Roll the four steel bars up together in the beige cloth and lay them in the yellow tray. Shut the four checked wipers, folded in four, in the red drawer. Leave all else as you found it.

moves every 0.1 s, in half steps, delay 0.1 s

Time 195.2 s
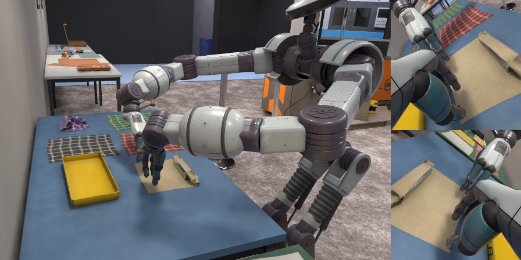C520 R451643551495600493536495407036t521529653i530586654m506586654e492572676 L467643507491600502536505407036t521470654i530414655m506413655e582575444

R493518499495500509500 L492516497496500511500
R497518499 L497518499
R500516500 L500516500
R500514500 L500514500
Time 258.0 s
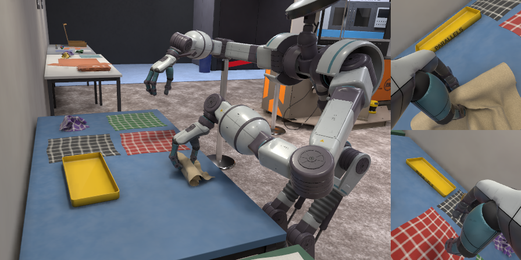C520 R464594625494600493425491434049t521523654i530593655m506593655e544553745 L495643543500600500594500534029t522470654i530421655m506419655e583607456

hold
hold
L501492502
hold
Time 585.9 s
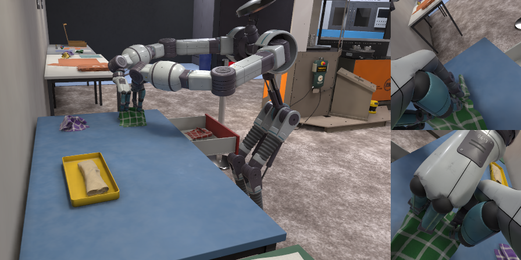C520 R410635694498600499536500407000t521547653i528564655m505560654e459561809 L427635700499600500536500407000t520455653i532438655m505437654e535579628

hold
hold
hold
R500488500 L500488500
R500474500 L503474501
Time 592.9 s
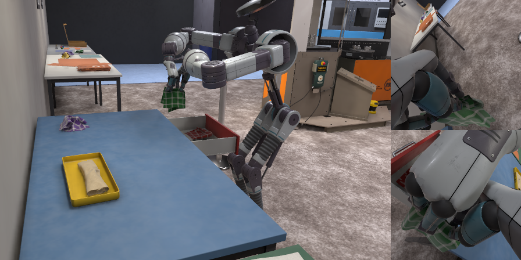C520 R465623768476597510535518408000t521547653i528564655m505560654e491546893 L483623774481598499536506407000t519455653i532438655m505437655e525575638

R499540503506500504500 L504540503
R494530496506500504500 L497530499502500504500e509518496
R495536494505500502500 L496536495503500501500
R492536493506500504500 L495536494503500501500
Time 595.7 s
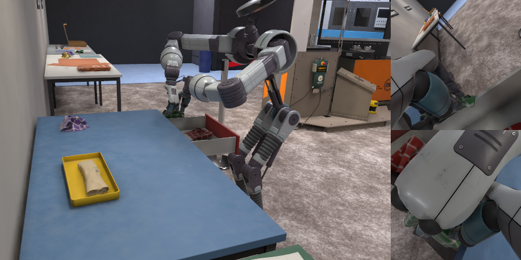C520 R467655750468591528533538414000t521547653i528564655m505560654e469554861 L484654756478597506535514407000t519455653i532438655m505437655e546591623

R508512470 L511512468e526496476
R508512470503500501500 L511512468e525492479
R509510472503500501500 L510512471e525494479
R509512472503498501500 L509512473e526496481
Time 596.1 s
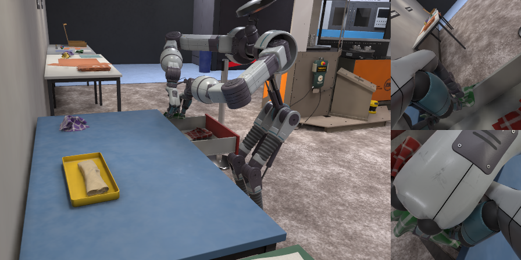C520 R469657743468590530533540415000t521547653i528564655m505560654e466555852 L487656749477597506535515408000t519455653i532438655m505437655e552590618

R509514472503498501500 L510514471e527496478
R507510472504500503500 L509510472503500501500e526494481
R505508482 L507508481
L503502492
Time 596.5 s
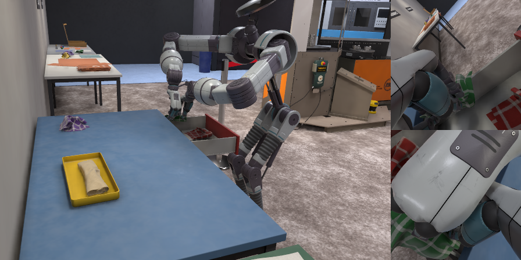C520 R471660738467589532533543416000t521547653i528564655m505560654e463556845 L488659744477597508535516408000t519455653i532438655m505437654e557589615

hold
hold
R500500500
hold
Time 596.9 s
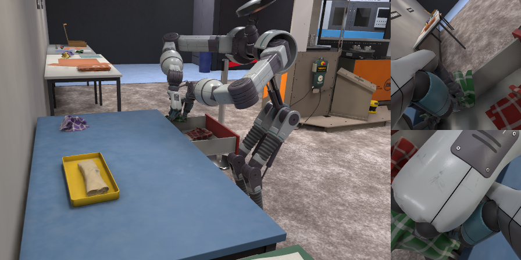C520 R471660738467589532533542416000t521547653i528564655m505560654e463556845 L488659744477597508535516408000t519455653i532438655m505437654e557589615

hold
hold
R503506492 L506508493
R506514484 L508516483
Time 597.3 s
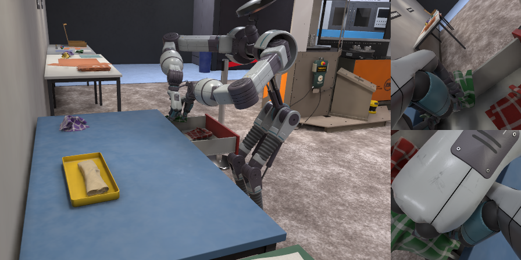C520 R471660738467589532533542416000t521547653i528564655m505560654e463557844 L488659744477597508535516408000t519455653i532438655m505437654e558589615

R508518479503500501500 L508520479
R506518480 L508518479
R506518480 L508518479
R507518481 L508518480
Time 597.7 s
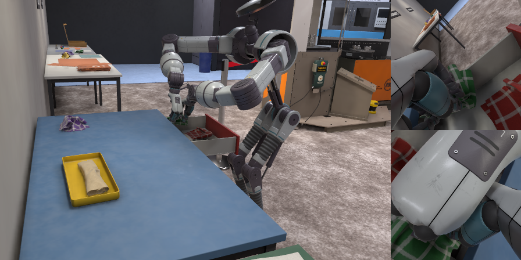C520 R473663733466588533533544416000t521547653i528564655m505560654e462560838 L490663740477597508535516408000t519455653i532438655m505437654e562590612

R507518481501500502500 L508518480
R508518479503500501500 L508518479
R506518480 L508518479
R506518480 L508518479
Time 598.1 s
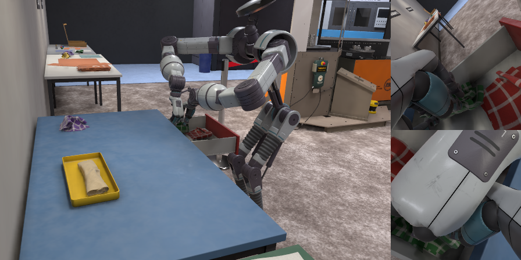C520 R474667729466588534532545417000t521547653i528564655m505560654e461563832 L492667736477597508535516408000t519455653i532438655m505437654e566590610

R507516481501498502500 L508516480503498501500
R507514481e495504471 L507514481
R507514481501500502500 L507514481500500500500
R505514482 L507514481
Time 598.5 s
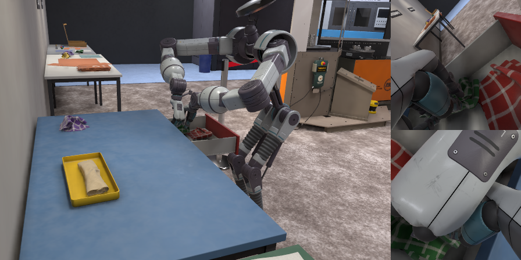C520 R476671725465587534532546417000t521547653i528564655m505560654e460564827 L493670731476597509536517408000t519455653i532438655m505437654e570590608

R506514484502500499500 L508514483
R506512484 L508512483
R505512482 L507512481
R505514482 L507512481
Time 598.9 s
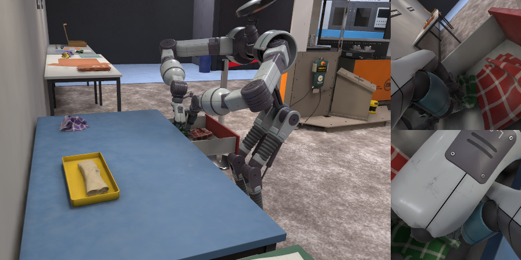C520 R477673722466587535532546417000t521547653i528564655m505560654e460567822 L495673728476597508535517408000t519455653i532438655m505437654e573589607

R505512482501500502500 L508512483e510490493
R506510484 L508510483
R506508484 L506508484
R506510484 L507508486
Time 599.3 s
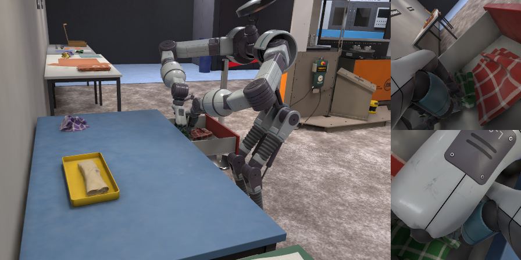C520 R479676718465587536532547418000t521547653i528565655m505560654e460569817 L496675724476597509535517408000t519455653i532438655m505437654e575588606

R504508485 L507506486
R504508485 L506508484
R506506484 L506508484
R506506484 L506506484
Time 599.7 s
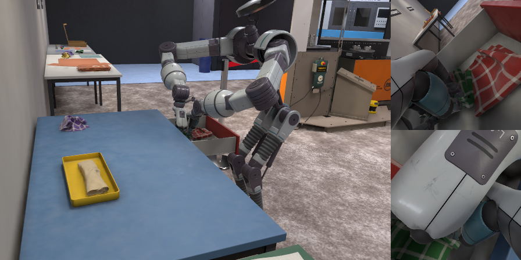C520 R480678714465587536532547418000t521547653i528565655m505560654e460570814 L497677721476597509536517408000t519455653i532438655m505437654e577586604

hold
L503502496
hold
hold
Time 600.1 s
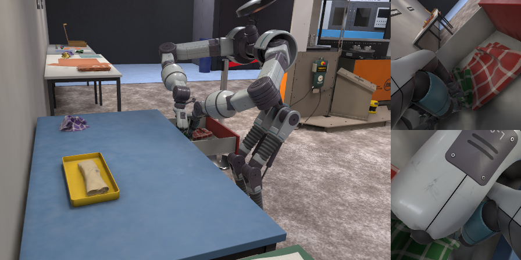C520 R481678713465587536532547418000t521547653i528565655m505560654e460571813 L498678719476597509535517408000t519455653i532438655m505437654e578586604

hold
R499500498t504530487i501478490m502491495 L501498497503500501500t506469487i497521490
R501500497t503518493i501490495m501500498 L503498496505500502500t504481493i497509495m501502497
R501498497t501498498i502507499m500513500 L503498496506500504500t503500499i499489501m500488500
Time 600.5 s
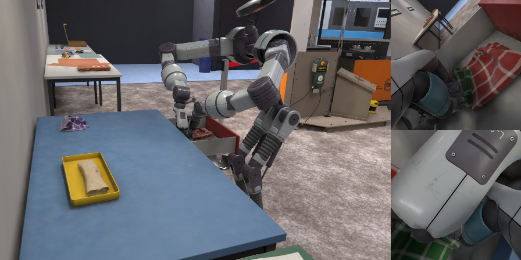C520 R481678713465587536532547418000t521547653i528565655m506562655e460571813 L498677719476596510535519408000t518455653i529437655m506436654e579585603

R501496497t500487500i502516500m500515500 L502498495506500504500t503511500i500482500m500487500
R500496496t500484501i501519500m500519500 L500496496507500501500t503514501i501481500m500484500
R501498497i500513500m500512500 L500496496507500501500t501513501i500487499m500489500
Rt500495500i500503499m500506500 Lt500504500i500496499m500494500
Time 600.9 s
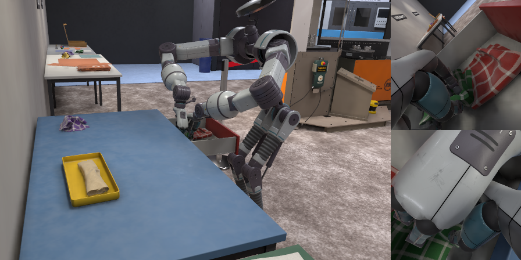C520 R481677712465587536532547418025t521535653i530582655m506580654e460571812 L499677718474596514535523409024t521465653i530419655m506421654e580583602

Rt500499500i500499500 Li500501500
Rt500501500 Lt500499500
Ri500499500
hold
hold
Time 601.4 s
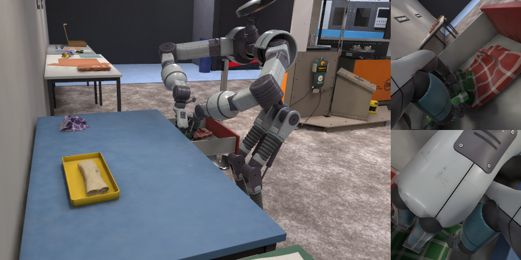C520 R481677712465587536532547418028t521534653i530582654m506583654e460571812 L499677718474595515535524409028t521466653i530418655m506417654e580583602

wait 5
R502498499 L503498501
hold
hold
hold
R503500492 L503500492
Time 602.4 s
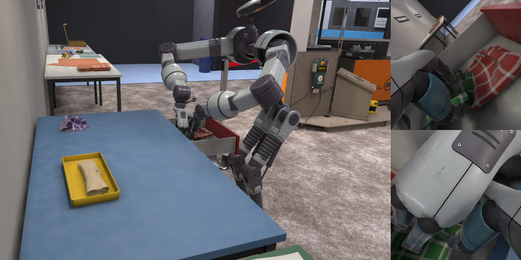C520 R481677712465587536532547418028t521534653i530582654m506583654e460571812 L499676718474595515535524409028t521466653i530418655m506417654e580583602

R506498484e499496483 L506498484
R508498480e499494479 L506498480
R508496479 L508498479
R506496480 L506496480
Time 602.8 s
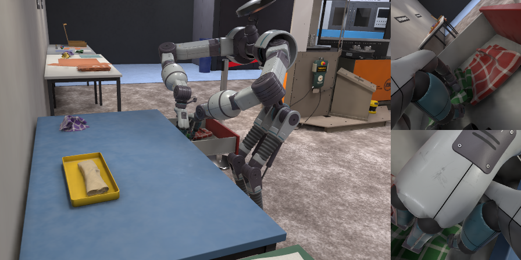C520 R483677708465586536532547418028t521534653i530582654m506583654e460570808 L500676714473595516535524410028t521466653i530418655m506417654e582579601

R507498481 L507498481
R507498481 L507498481
R507496481 L508498483
R508488485495500498500 L508488485497500499500
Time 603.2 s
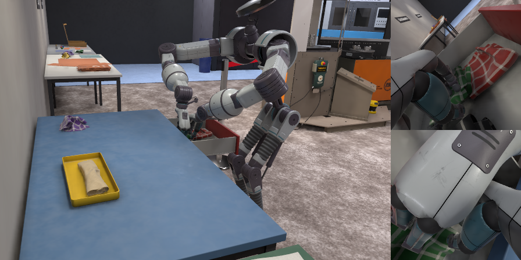C520 R484676704465587536532547418028t521534653i530582654m506583654e460571804 L502675710474595516535524410028t521466653i530418655m506417654e584575599

R507478492492500497500 L506478490495500498500
R505470497489500496500 L507470497495500498500
R506466499487500495500 L508468498494500496500e506482495
R506468499487500495500 L507468497492500497500
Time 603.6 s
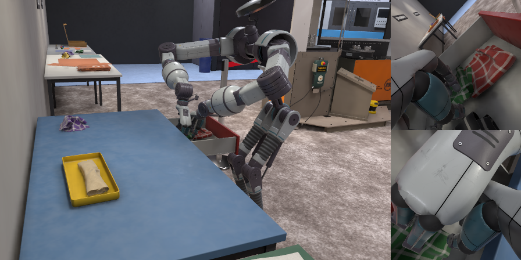C520 R486670702467590529533540414028t521534653i530582654m506583654e460570809 L504670708475596512535520409028t521466653i530418655m506417654e587572598

R508468498487500495500e498486529 L505466497494500496500
R504464498488500494500 L505466497494500496500
R504460498488500493500 L505462497494502496500
R504456500486500489500 L505456497494502492500
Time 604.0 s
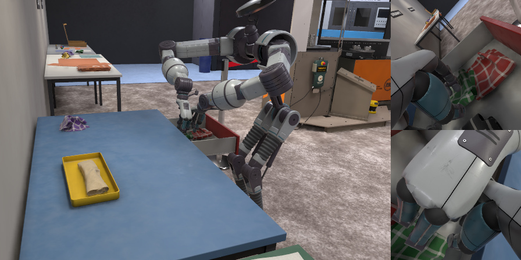C520 R487662702471594520534530411028t521534653i530582654m506583654e459567816 L505662708477597507535515408028t521466653i530418655m506417654e588568597

R503450501484500485500 L502450499493500490500
R501448502484502485500 L502448499492500488500
R500448500484502485500 L502448499494500487500e485458501
R502448499484502485500 L501448497494502487500
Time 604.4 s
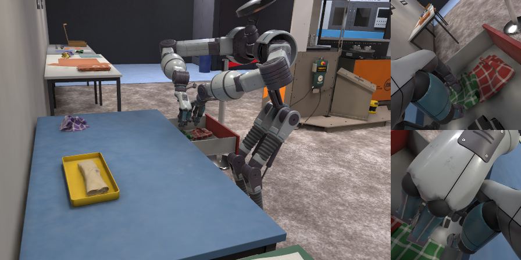C520 R488650701483598508536514408028t521534653i530582654m506583654e460565826 L506649707486599502536507407028t521466653i530418655m506417654e586560597

R500452500486502485500e505488539 L501452497494502487500
R501472502 L502470499
R500490500496500497500
hold
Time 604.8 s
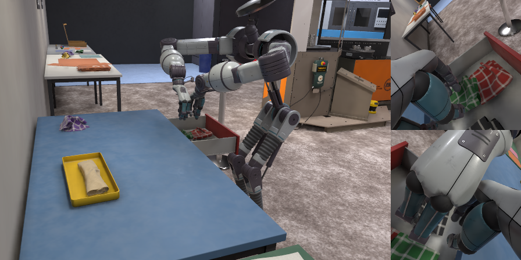C520 R489645701488599503536507407028t521534653i530582654m506583654e461564831 L507644707491600500536504407028t521466653i530418655m506417654e584555597

R499500498
hold
hold
L498500501
hold
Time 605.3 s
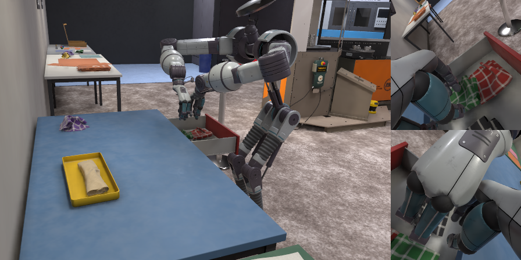C520 R489645701488599503536507407028t521534653i530582654m506583654e461564831 L506644707491600501536504407028t521466653i530418655m506417654e584555597

hold
hold
R477486507501506497500t500496500i500504500m500504500 L501498502499496498500t500504500i500496500m500496500
R452472512501514497500t500492500i500508500m500507500 L502496504499490498500t500508500i500492500m500493500
R442464514501516497500t500489500i500510500m500510500 L501496506497488499500m500493500
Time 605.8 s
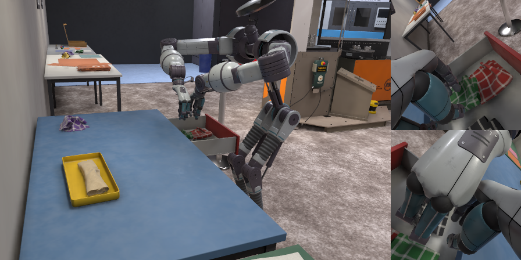C520 R485643702489599504533507406032t521532653i530584654m506585654e461562833 L506644707491600500538503407032t521468653i530416655m506415654e584555597

R445466515501516497500 L503498505497490499500
R445466515499516498500t500496500e504478522 L502498504499490498500
R445468515499516498500 L504498503499490498500
R444466513501514497500 L504498503499490498500
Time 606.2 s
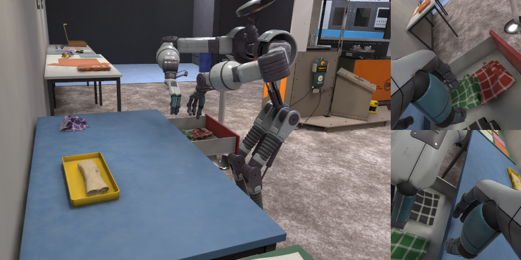C520 R472635705492600505520506402050t521523653i530593654m506593654e462558839 L507643708493600498546501411044t521474653i530410655m506410654e584556597

R444466513501516497500 L503498505499490498500
R446472517501518497500 L500498509499484498500
R449478520500522500500 L495500513499480498500
R451482523498526501500e508484525 L492500517498474496500
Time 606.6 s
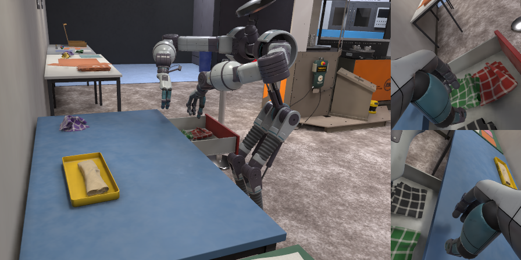C520 R460629708495600506507507400050t521523653i530593654m506594654e463556843 L507643710495600497556500417044t521474653i530410655m506410654e583558598

R455486526497528499500e508484527 L492502520498470496500
R456488528497528499500 L489500523499468498500
R456490528499528498500 L489502523499468498500e468524513
R455488526500530500500 L488500521499466498500e467522514
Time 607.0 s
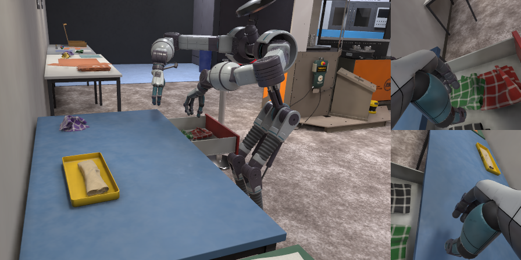C520 R452626713497600506488505401050t521523653i530593654m506594654e464553849 L505643713498600495572498430044t521474653i530410655m506410654e577563600

R455490526498530501500 L491502522499466498500e464526517
R455490526497528499500 L489502523499468498500
R455488526497528499500 L489502523499468498500
R456490528498530501500 L489502523499468498500
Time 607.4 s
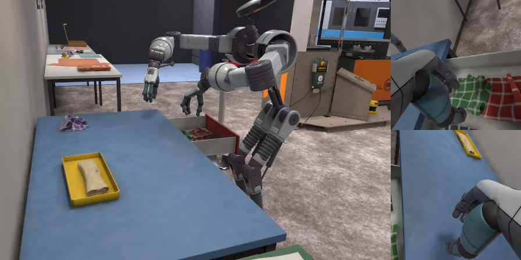C520 R441623719499600505464504407050t521523653i530593654m506594654e466552854 L502644719502600495588496453044t521474653i530410655m506410654e568569604

R456490528498530501500 L491502522498468496500
R457490525498528501500 L491502522498468496500
R457490522498530501500e504490509 L491504522499470498500e454520529
R459492517496530502500 L488508521500476500500
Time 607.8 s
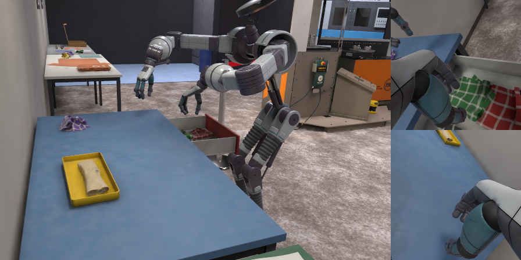C520 R431622725500600503444503417050t521523653i530593654m506594654e467552857 L500644723506600496597493475044t521474653i530410655m506410654e559574609

R462492514495530504500 L488512521501482502500
R464498513496532506500 L489514523501482502500
R463496511494532507500 L489512523501482502500
R463496511494532507500 L489512523501484502500
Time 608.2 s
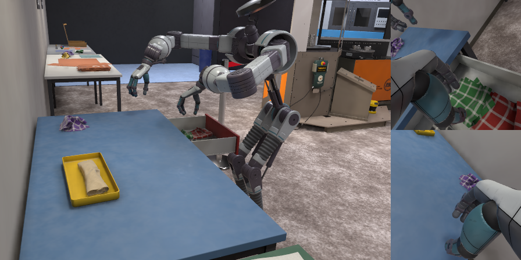C520 R424620727498600500428499431050t521523653i530593654m506594654e468553858 L498646728505600497599494488044t521474653i530410655m506410654e552580615

R463494511494532507500e497502495 L488512521502484504500
R465494510494532507500e497500493 L489510523504482503500e470520530
R465496510496532506500e496504491 L489512523503482501500
R465496510496530506500e496504491 L488514521501484502500
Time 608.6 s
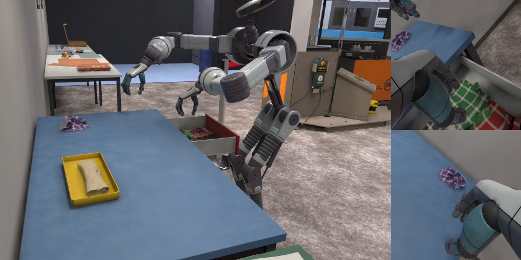C520 R415619729494600497414493450050t521523653i530593654m506594654e467553856 L495649733504600500600496501044t521474653i530410655m506410654e546585621

R467498509496526506500 L490518520501486502500
R475498503498516505500 L493528512501488502500
R484498499 L497538508499492503500
R488500497499500503500 L498544505499494503500
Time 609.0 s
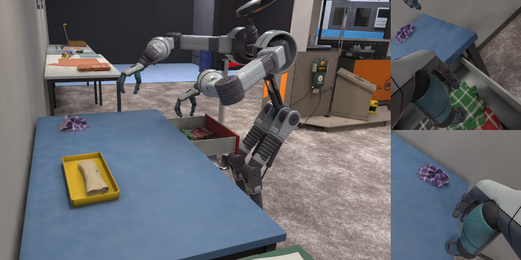C520 R409619730490599496407489464050t521523653i530593654m506594654e466554854 L493654736503600501599497511044t521474653i530410655m506410654e543591626

R486500498 L498544505499494503500e500526513
R487502500500500504500 L498544505501494502500e500522513
R487500500 L499540507501496502500
L501526502
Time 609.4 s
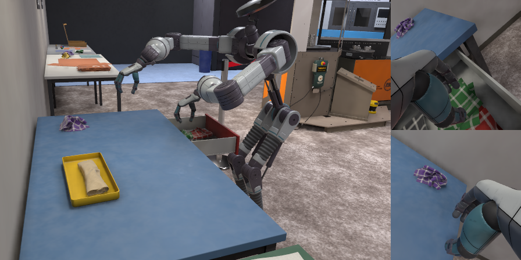C520 R406619730488599495408487464050t521523653i530593654m506594654e466555854 L493664737502600501599498515044t521474653i530410655m506410654e543597629

L500508500
R500500500
hold
hold
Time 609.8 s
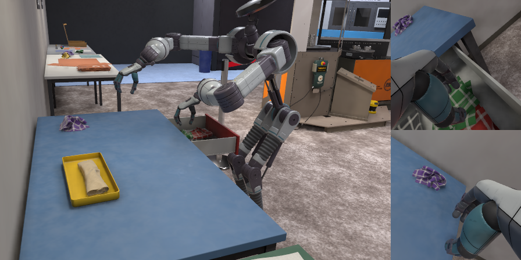C520 R405619730487599495408486464050t521523653i530593654m506594654e466555854 L493666738501600501599498515044t521474653i530410655m506410654e543598629

hold
L498516505t500497500i500503500m500503500
L498532510t500496500i500502500m500501500
L498540514t501487498i500507498m500503499
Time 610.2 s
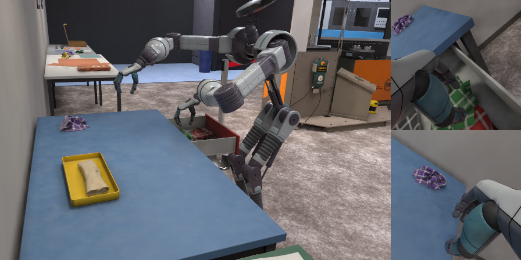C520 R405619730487599495408486464050t521523653i530593654m506594654e466555854 L492669739502600501599498515040t521472653i530412655m506411654e543600630

L495536513500498500500t500499500i500501500m500502500e493518519
L498528510t500496500i500504500
L500520504500500500500t500491498i500507499m500504499
L501518502t500503500i500499500m500500501
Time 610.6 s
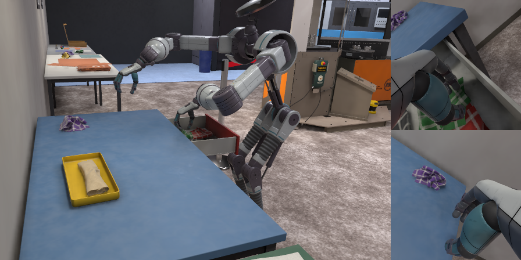C520 R405619730487599495408486464050t521523653i530593654m506594654e466555854 L492676741502600500599498516028t522465652i530418654m506414654e542603633

L498516501t500506501
L498516501
L500514500
L500510500
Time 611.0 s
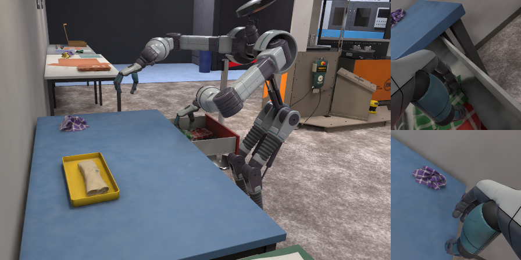C520 R405619730487599495408486464050t521523653i530593654m506594654e466555854 L492679741502600500599498516036t522470653i530414654m506413655e543605633

hold
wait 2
Lt500496500i500502500m500504499
Lt500494500i500504500m500506499
Lm500506500
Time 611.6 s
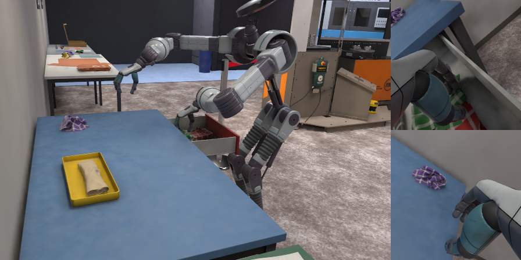C520 R405619730487599495408486464050t521523653i530593654m506594654e466555854 L492679741502600501599498516033t522468653i530415654m506415654e543606633

Lt500495500i500504500m500505500
Lt500496500i500504500m500505500
Lt500496500m500505500
Lt499496500i500504500m500505500
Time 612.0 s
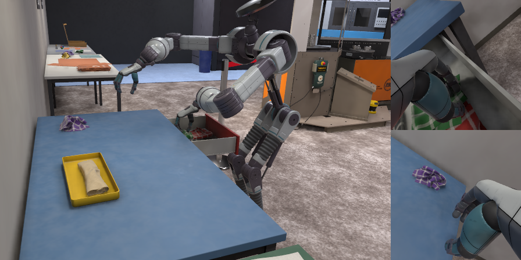C520 R405619730487599495408486464050t521523653i530593654m506594654e466555854 L492679741502600501599498516020t522462653i530420654m506422654e543606633

Lt499496500i500504500m500505500
Lt500496500i500504500m500505500
Lt500495500i500504500m500505500
Lt500495500i500504500m500505500
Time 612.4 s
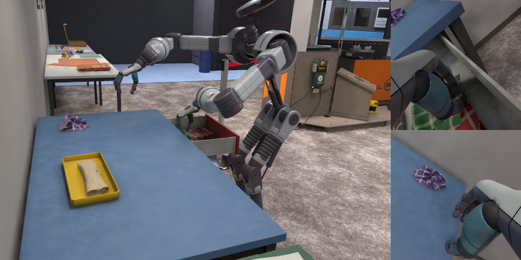C520 R405619730487599495408486464050t521523653i530593654m506594654e466555854 L492679741502600501599498516010t521457653i530425654m506428655e543606633

Lt500495500i500504500m500505500
Lt500495500i500504500m500505500
Lt500495500i500504500m500505500
Lt500495500i500505500m500505500
